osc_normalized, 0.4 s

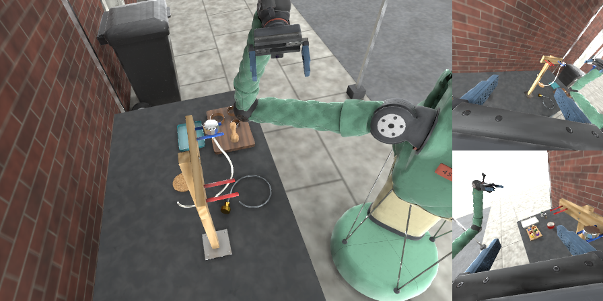R 386 -512 1390, 79 52 -31, 54 -84 -3, 110. L 787 -10 1385, 12 -96 -25, -97 -17 16, 110. Camera 889 -270 1787, -48 -43 -77, -57 82 -10

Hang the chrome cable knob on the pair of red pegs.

[0.065, -0.057, -0.018, -0.003, 0.085, -0.268, -1.00, -0.001, 0.000, 0.001, 0.000, 0.000, 0.000, -1.00]
